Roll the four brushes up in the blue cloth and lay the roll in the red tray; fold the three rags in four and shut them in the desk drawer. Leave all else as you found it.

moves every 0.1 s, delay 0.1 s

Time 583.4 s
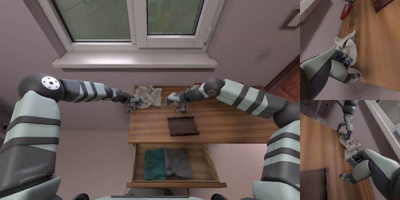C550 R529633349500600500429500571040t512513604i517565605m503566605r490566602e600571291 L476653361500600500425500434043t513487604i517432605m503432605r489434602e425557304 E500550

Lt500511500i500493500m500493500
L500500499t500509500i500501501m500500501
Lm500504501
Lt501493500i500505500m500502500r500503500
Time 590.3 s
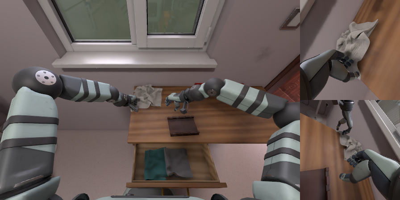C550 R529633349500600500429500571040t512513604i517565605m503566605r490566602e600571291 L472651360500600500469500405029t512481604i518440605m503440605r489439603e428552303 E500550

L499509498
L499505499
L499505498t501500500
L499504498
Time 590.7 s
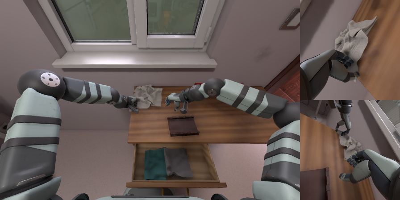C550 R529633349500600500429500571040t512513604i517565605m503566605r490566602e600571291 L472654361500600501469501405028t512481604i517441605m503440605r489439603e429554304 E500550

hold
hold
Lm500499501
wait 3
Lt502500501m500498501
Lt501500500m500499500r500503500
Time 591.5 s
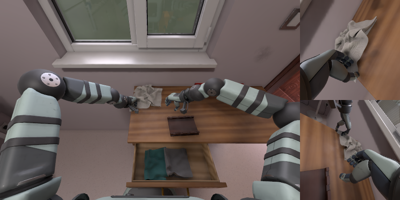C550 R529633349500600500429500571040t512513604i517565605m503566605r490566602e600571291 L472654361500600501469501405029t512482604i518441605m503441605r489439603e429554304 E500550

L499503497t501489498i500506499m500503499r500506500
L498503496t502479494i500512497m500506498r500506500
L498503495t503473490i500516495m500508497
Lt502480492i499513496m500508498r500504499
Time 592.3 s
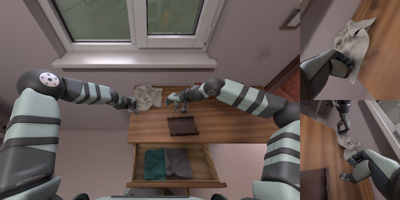C550 R529633349500600500429500571040t512513604i517565605m503566605r490566602e600571291 L472654359500600500469500405000t513459599i517452603m503451603r489449602e428553304 E500550

L500500500t501500501i500500501m500500501r500503500
Lt502483493i500509497m500505498
Lt503478489i499513495m500507497r500504500
Lt499512503i500497501m500498501r500500499
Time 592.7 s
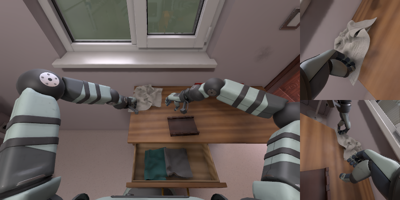C550 R529633349500600500429500571040t512513604i517565605m503566605r490566602e600571291 L472654359501600500469501405000t513459600i517452604m503452603r490452602e428553304 E500550

Lt500513505i500494502r500498500
L499498499t500507504i501499502m500499502r500504500
L499495498t500500502i501501502m500502502r500504500
L499492497t500498501i500504501m500504501r500505500
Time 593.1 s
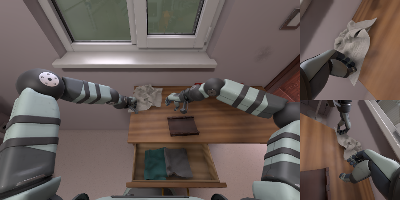C550 R529633349500600500429500571040t512513604i517565605m503566605r490566602e600571291 L472654359500600500469501405004t513467604i517450605m503450605r489452602e428553304 E500550

L500489496t500496500i500506500m500505500r500505500
L500487495t500495500i500507499m500506500r500505500
L499486494t500495500i500507499m500506500r500505500
L499485493i500505499r500502500
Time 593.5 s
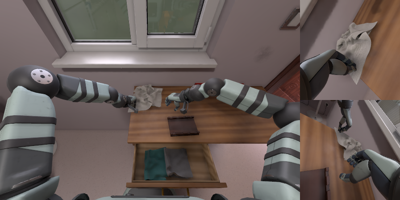C550 R529633349500600500429500571040t512513604i517565605m503566605r490566602e600571291 L472649358500600500469501405000t512464605i518456606m503457606r489459602e428550302 E500550

L498484492t501496499m500501499r500498500
L498482491t500499499i499502500
L497480489
L498485491
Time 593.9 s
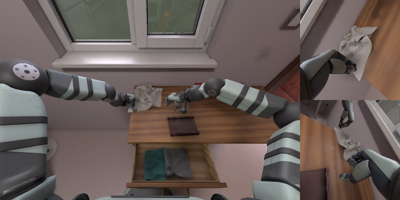C550 R529633349500600500429500571040t512513604i517565605m503566605r490566602e600571291 L472642355500600500469501405000t512465605i518457606m503458606r489459602e426544299 E500550

L499493495t501497499
hold
hold
hold
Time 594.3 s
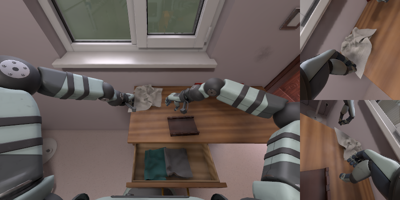C550 R529633349500600500429500571040t512513604i517565605m503566605r490566602e600571291 L471639353500600500469500405000t512466605i517458605m503458605r489458602e425541297 E500550

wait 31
Lt500497499
hold
hold
hold
hold
hold
hold
hold
hold
hold
hold
hold
hold
hold
Lt501496499
hold
hold
Lt501497499
hold
hold
hold
Lt501496499
hold
hold
hold
hold
hold
Lt500497499
hold
hold
hold
hold
hold
hold
Lt501496499
hold
hold
Lt501497499
hold
L500501502500498500500t501499499i501499500m500499500r500498500
L499505506499495500500t500508501i501490502m500491501r500489501
L499509509499493500500t500517500i501481501m500485500r500480501
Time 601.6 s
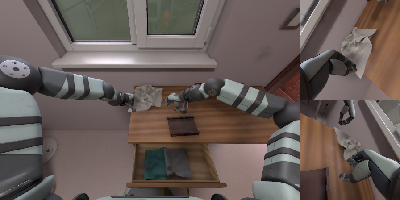C550 R529633349500600500429500571040t512513604i517565605m503566605r490566602e600571291 L471639354500600500470500405000t512466605i518458606m503458605r489458602e425541297 E500550

L499510509500493501500t500519499m500483500r500485500
L500510507501493500500t501513499i499486498m500487499
L500509505501494500500m500491499r500494499
L499510505500495500500m500496500
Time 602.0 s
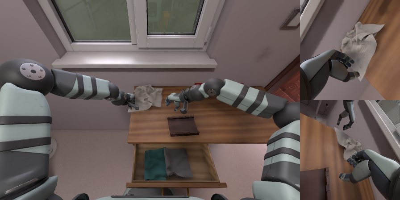C550 R529633349500600500429500571040t512513604i517565605m503566605r490566602e600571291 L471644357500600500480500402031t512483605i518440606m503440605r489440603e429545300 E500550

L499511504500495500500
L499511503500496500500
L500510502500496500500
L499508501
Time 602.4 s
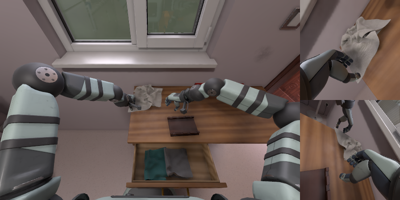C550 R529633349500600500429500571040t512513604i517565605m503566605r490566602e600571291 L471649359500600499487499401037t513486604i517436605m503436605r489436602e432549302 E500550

L500504499
hold
hold
hold
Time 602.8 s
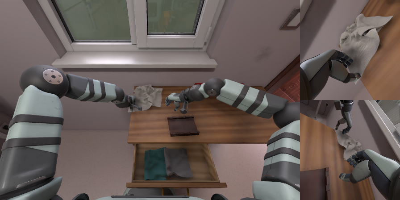C550 R529633349500600500429500571040t512513604i517565605m503566605r490566602e600571291 L471651360500600499489499401037t513486604i517436605m503436605r489436602e433550303 E500550

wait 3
L499501500
L499504500501500500500
L500507500502500500500
L500508501
L499507500
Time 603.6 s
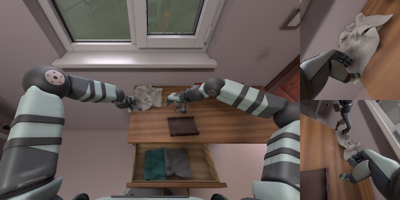C550 R529633349500600500429500571040t512513604i517565605m503566605r490566602e600571291 L471653360500600501489501401037t513486604i517436605m503436605r489436602e433552304 E500550

L499505499
Lt500499500
hold
L499504499501500500500
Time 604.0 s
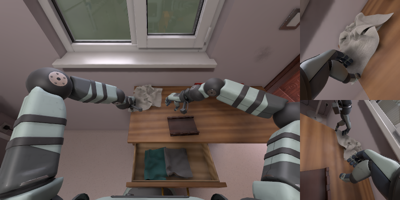C550 R529633349500600500429500571040t512513604i517565605m503566605r490566602e600571291 L471654361500600501489501401037t512486604i517436605m503436605r489436602e433553305 E500550

Lm501499500
L498504498
Lt501498501
hold
Lt501498501
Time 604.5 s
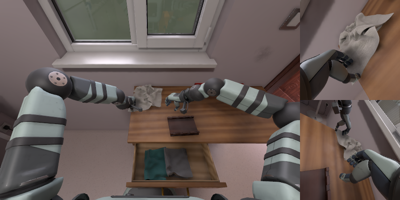C550 R529633349500600500429500571040t512513604i517565605m503566605r490566602e600571291 L471653361500600502489502401038t512486605i517436605m504436605r489436602e433553305 E500550

hold
Lt501498500
L499504498500500500500
L499503498499500500500
L499503499
hold
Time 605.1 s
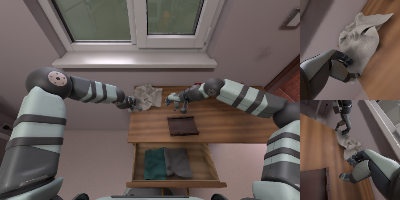C550 R529633349500600500429500571040t512513604i517565605m503566605r490566602e600571291 L471653361500600501489501401037t512485605i517436605m504435605r489436602e433553305 E500550

L499503499500500500500t501498499
hold
hold
Lm499500500
hold
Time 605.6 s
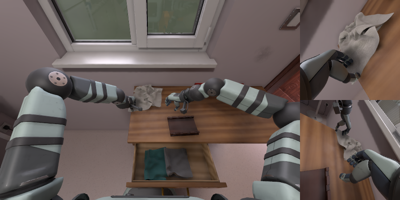C550 R529633349500600500429500571040t512513604i517565605m503566605r490566602e600571291 L471654361500600500489500401036t513485604i517436605m504436605r489436602e433553305 E500550

Li501499500
hold
Lt501499501
Lm500500501
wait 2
